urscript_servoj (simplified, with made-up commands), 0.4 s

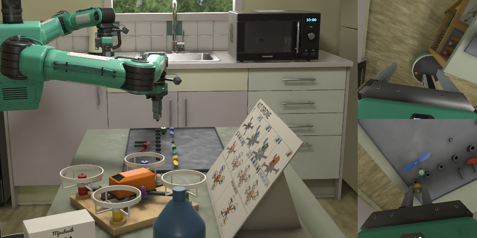R joints 83 27 -88 99 -97 90 106, 567 -69 863, -1 -1 -100, -56 -83 1, 21. L joints 108 65 -90 130 106 -97 66, 418 278 1023, 0 0 -100, 0 -100 0, 110. Torso joints 563. Base. Camera 158 -2013 1341, 24 94 -24, 97 -25 -1
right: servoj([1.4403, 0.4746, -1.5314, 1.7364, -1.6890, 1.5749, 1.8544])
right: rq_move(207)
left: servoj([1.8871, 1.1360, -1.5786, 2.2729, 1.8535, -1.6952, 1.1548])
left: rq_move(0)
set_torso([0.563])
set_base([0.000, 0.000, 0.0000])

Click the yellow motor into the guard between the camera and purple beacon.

right: servoj([1.4982, 0.6876, -1.5047, 1.9091, -1.6204, 1.6130, 1.7483])
right: rq_move(237)
left: servoj([1.8903, 1.1354, -1.5764, 2.2709, 1.8578, -1.6983, 1.1543])
set_torso([0.561])
set_base([0.000, 0.000, 0.0004])
